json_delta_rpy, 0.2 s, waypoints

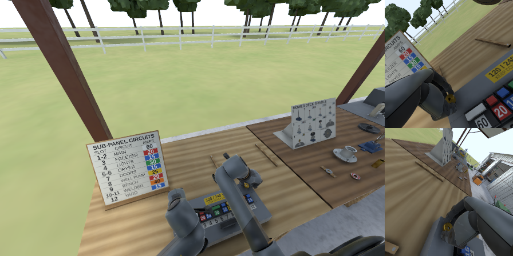R 405 -389 75, 1 0 -100, -10 -99 0, 17, tips 17 28 123, 25 61 125, 6 62 124, -14 42 56. L 398 -60 85, 1 0 -100, -100 -1 -1, 17, tips 17 -29 123, 25 -63 125, 6 -62 124, -13 -42 57. Base. Camera 133 -26 707, 76 -24 -61, -30 -95 0

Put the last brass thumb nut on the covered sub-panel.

{"right": {"position": {"x": -0.6, "y": 0.3, "z": -1.1}, "rotation": {"roll": 0.1, "pitch": 0.1, "yaw": 0.0}, "grip": 0.02, "thumb": {"thumb_x": 2.9, "thumb_y": 19.9, "thumb_z": -6.1}, "index": {"index_x": -1.0, "index_y": -10.9, "index_z": -3.2}, "middle": {"middle_x": 0.0, "middle_y": -8.1, "middle_z": -3.2}, "ring": {"ring_x": 0.2, "ring_y": -0.7, "ring_z": 0.5}}, "left": {"position": {"x": -0.3, "y": 0.1, "z": -7.2}, "rotation": {"roll": 0.0, "pitch": 0.0, "yaw": -1.8}, "grip": 0.02, "thumb": {"thumb_x": 2.2, "thumb_y": -18.8, "thumb_z": -5.4}, "index": {"index_x": -1.0, "index_y": 10.0, "index_z": -3.1}, "middle": {"middle_x": 0.0, "middle_y": 9.1, "middle_z": -3.7}, "ring": {"ring_x": 0.2, "ring_y": 0.8, "ring_z": 0.4}}}
